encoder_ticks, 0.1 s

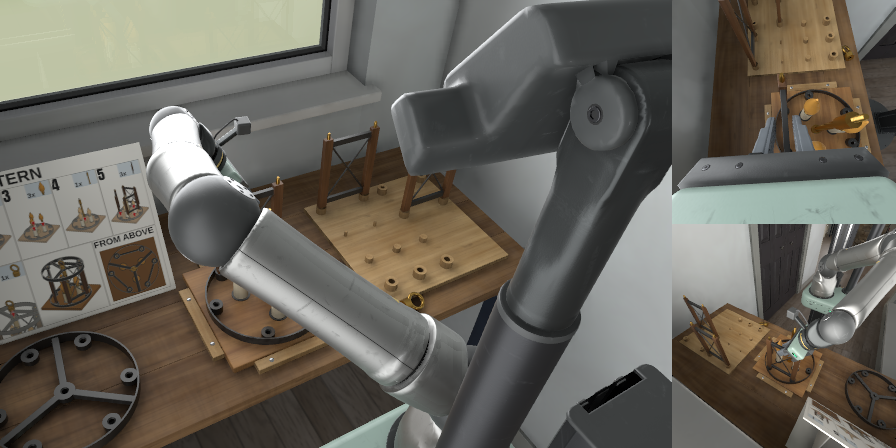R joints -52 57 -60 85 13 64 89, 608 42 970, 0 -57 -82, -100 -1 1, 24. Torso joints 519. Camera -203 416 1719, 60 -44 -67, -51 -85 10
1460,2694,1365,3009,2195,2771,3062,24,519

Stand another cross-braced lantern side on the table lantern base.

1458,2674,1354,3000,2183,2794,3055,30,519
